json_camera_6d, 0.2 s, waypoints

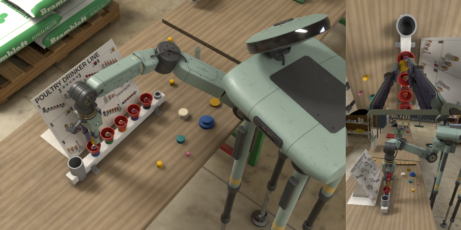R -291 83 1659, 0 61 79, -77 -50 39, 21. Base. Camera 1528, 0 -61 -79
{"arm": {"position": [-0.291, 0.083, 1.659], "rotation": [-0.635, 0.612, -0.471, -0.772, -0.500, 0.391], "gripper": 0.021}, "base": [0.000, 0.000, 0.000]}

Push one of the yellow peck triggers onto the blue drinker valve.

{"arm": {"position": [-0.299, 0.087, 1.669], "rotation": [-0.640, 0.606, -0.472, -0.768, -0.510, 0.387], "gripper": 0.012}, "base": [0.000, 0.000, 0.000]}
